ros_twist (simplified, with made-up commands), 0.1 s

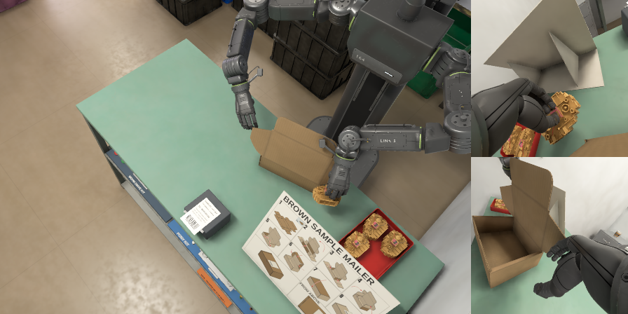R 525 -236 952, -13 34 -93, 76 64 13, 52, tips 12 7 104, 18 71 105, 4 72 105, -11 72 102, -23 73 92. L 586 121 945, 4 -1 -100, -88 -47 -3, 11, tips 13 -27 104, 17 -50 105, 3 -51 104, -10 -46 102, -23 -48 91. Base. Camera 1203 162 2084, -40 -27 -88, -63 78 4

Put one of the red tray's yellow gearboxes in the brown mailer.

right_twist: {linear: {x: 0.000, y: 0.000, z: 0.000}, angular: {x: 0.00, y: 0.00, z: 0.00}}
right_gripper: {position: 0.052}
right_thumb: {thumb_x: 0.000, thumb_y: 0.000, thumb_z: 0.000}
right_index: {index_x: 0.000, index_y: 0.000, index_z: 0.000}
right_middle: {middle_x: 0.000, middle_y: 0.000, middle_z: 0.000}
right_ring: {ring_x: 0.000, ring_y: 0.000, ring_z: 0.000}
right_little: {little_x: 0.000, little_y: 0.000, little_z: 0.000}
left_twist: {linear: {x: -0.060, y: -0.197, z: 0.001}, angular: {x: 0.05, y: -0.07, z: -0.50}}
left_gripper: {position: 0.000}
left_thumb: {thumb_x: 0.000, thumb_y: 0.000, thumb_z: 0.000}
left_index: {index_x: 0.000, index_y: 0.000, index_z: 0.000}
left_middle: {middle_x: 0.000, middle_y: 0.000, middle_z: 0.000}
left_ring: {ring_x: 0.000, ring_y: 0.000, ring_z: 0.000}
left_little: {little_x: 0.000, little_y: 0.000, little_z: 0.000}
cmd_vel: {linear: {x: 0.000, y: 0.000}, angular: {z: 0.00}}
